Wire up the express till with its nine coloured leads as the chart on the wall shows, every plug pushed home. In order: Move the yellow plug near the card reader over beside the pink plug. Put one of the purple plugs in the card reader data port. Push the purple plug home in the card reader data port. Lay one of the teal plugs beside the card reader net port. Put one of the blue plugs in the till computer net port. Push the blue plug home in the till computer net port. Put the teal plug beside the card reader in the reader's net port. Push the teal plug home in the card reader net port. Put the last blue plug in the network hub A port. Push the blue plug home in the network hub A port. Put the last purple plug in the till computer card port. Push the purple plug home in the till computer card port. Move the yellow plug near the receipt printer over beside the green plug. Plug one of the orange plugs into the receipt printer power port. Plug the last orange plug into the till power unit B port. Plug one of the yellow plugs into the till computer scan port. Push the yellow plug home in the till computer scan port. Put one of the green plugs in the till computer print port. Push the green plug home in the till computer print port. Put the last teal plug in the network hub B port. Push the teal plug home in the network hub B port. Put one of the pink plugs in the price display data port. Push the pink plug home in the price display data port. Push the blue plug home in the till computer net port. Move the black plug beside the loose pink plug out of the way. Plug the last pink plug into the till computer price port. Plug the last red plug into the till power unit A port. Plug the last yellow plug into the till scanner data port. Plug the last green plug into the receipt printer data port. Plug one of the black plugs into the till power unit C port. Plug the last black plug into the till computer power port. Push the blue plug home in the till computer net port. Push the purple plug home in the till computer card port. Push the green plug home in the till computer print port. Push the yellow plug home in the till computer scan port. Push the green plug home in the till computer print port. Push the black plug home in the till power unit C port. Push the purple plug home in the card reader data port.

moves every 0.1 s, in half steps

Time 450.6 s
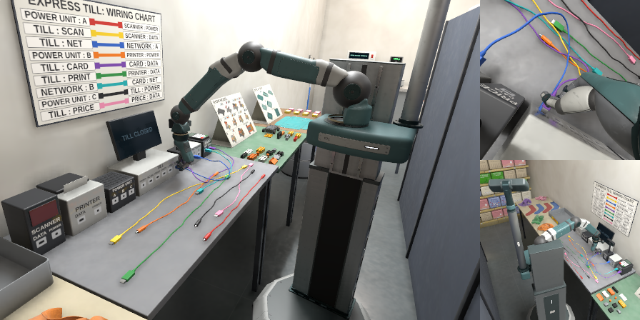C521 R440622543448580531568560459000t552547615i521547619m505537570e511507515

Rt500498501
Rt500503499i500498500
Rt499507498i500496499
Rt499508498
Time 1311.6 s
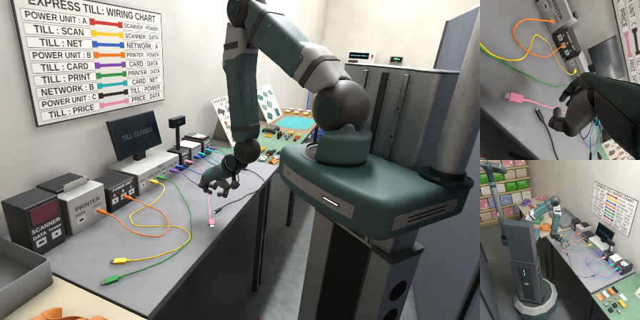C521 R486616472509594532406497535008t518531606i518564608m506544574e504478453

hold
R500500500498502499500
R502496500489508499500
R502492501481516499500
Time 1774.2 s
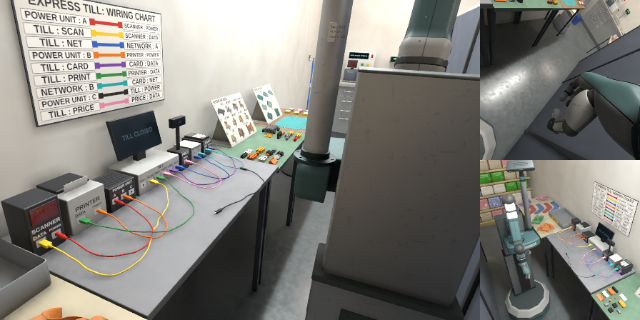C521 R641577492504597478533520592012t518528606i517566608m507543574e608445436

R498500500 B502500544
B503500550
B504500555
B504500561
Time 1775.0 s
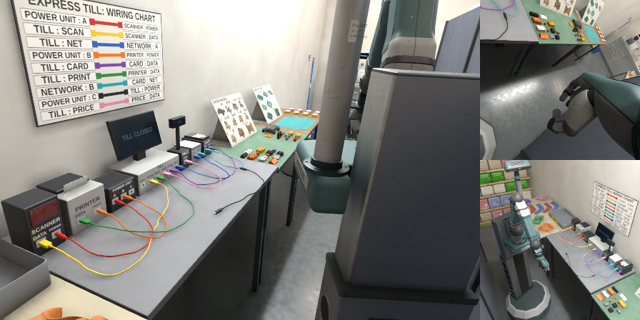C521 R604577508511597481498520598012t518528606i517566608m507543574e594445443

R498500500 B505500579
B505500582
B505500584
B505500585
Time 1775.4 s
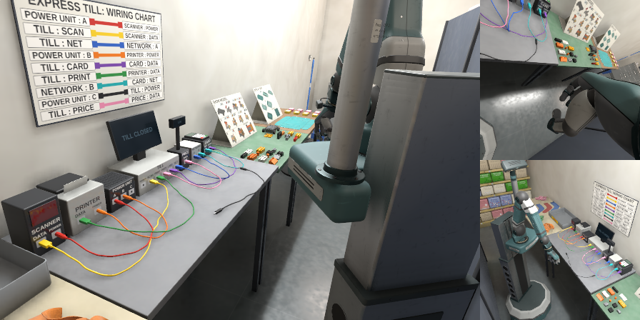C521 R578577510516597484474520595012t518528606i517566608m507543574e584445445

B505500586
B505500586
B506500586
B506500584
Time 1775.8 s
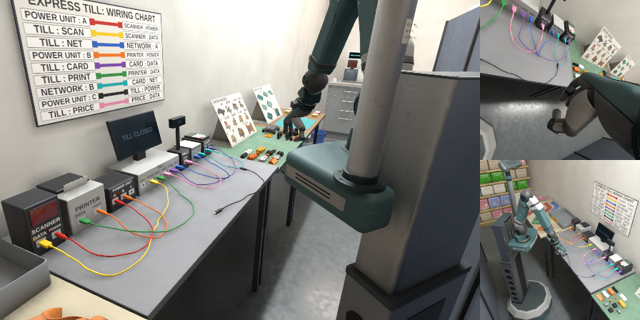C521 R554577507519597488454520587012t518528606i517566608m507543574e573445444

B505500583
B505500581
B505500578
B505500575
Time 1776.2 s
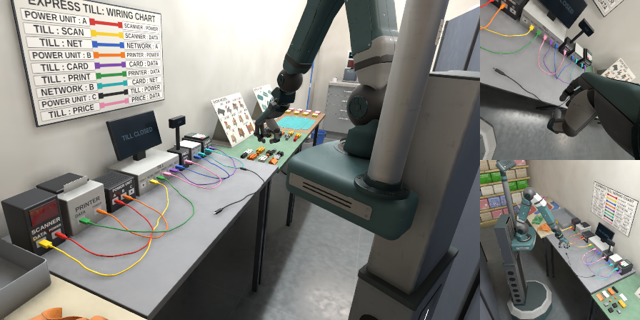C521 R526577496522597493432520571012t518528606i517566608m507543574e563445441

B504500572
B504500567
B504500562
R500500500 B504500556
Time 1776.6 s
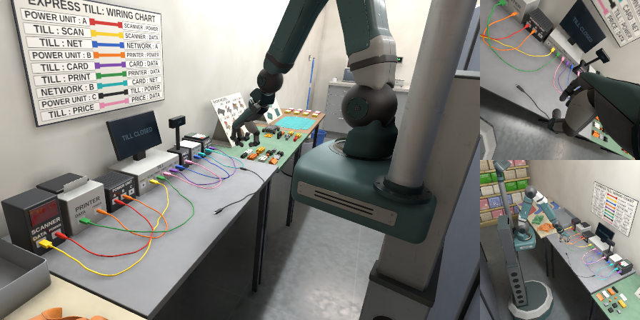C521 R508577482522597498419520556012t518528606i517566608m507543574e555445436

B503500552
B503500546
B503500539
R500500502 B502500533
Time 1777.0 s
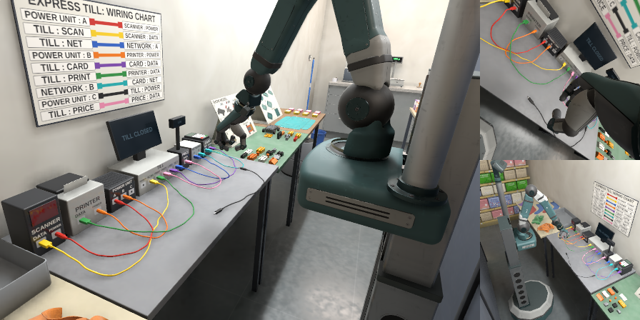C521 R498577471522597501412520544012t518528606i517566608m507543574e550445433

B502500527
B502500520
B501500513
hold
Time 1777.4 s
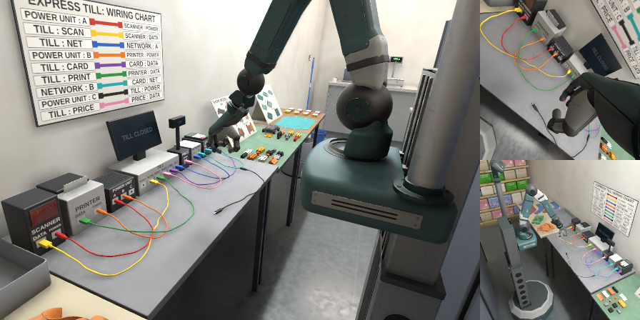C521 R493577466522597503410520538012t518528606i517566608m507543574e548445431

hold
hold
hold
R500518506500502502500t500501501i500499500
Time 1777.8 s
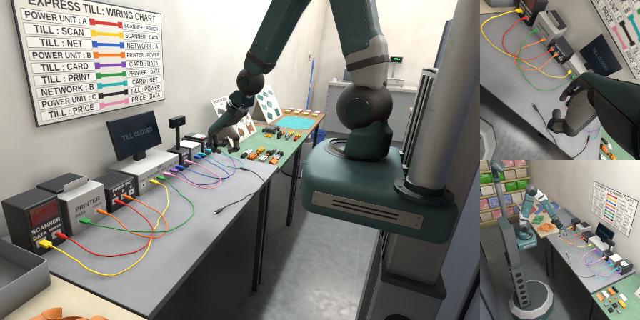C521 R493577466522597503410520538012t518528606i517566608m507543574e548445430

R501540514501506504500t500502500i501498499
R501564522502510508500t499500500i500499500
R501580529504512509500t500501500
R501590531505512511500
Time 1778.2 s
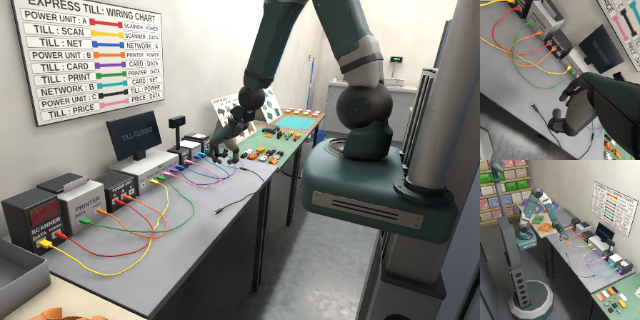C521 R493587469519598503411516543011t517529606i518565608m507543574e538452440

R502594532505514511500
R504594532505514511500
R504592532505512511500
R503586530505512511500
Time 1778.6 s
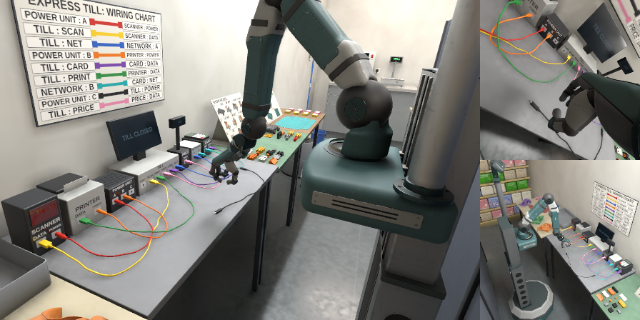C521 R493610477511599505415507553010t518529607i517565608m507543574e523468455

R502578526504510509500
R503562522504508507500
R502544516503506505500
R500522508
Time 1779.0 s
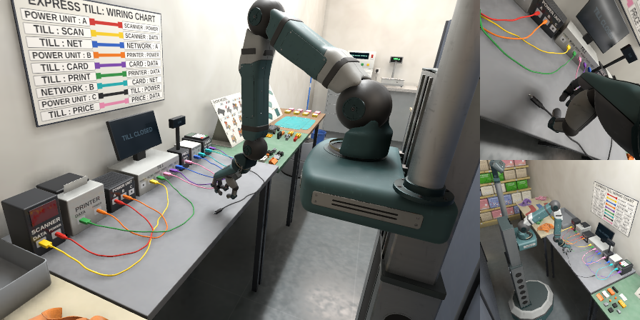C521 R493623482506600506419501558010t518529607i517565608m507543574e516482464

hold
hold
hold
R502500501 B504500501
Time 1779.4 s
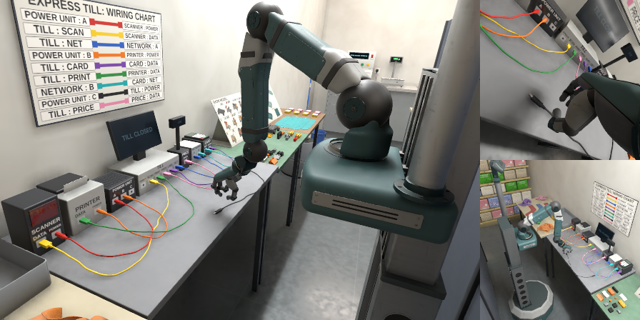C521 R493624482505600507419500558010t518529607i517565608m507543574e516483465

B514500501
B522500500
B522500501
hold
